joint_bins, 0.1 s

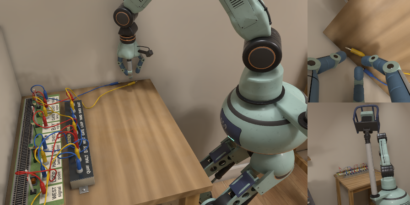R joints 34 20 110 -2 40 -50, 346 -287 63, -5 -12 -99, 95 31 -8, 25, tips 0 -34 147, 12 7 147, -12 7 147. Torso joints 193. Base. Camera 557 744 612, -24 -80 -55, -96 29 0

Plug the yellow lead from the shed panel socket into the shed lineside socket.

126 133 124 121 134 129 45 128 128 128 128 128 128 128 128 128 128 128 128 128
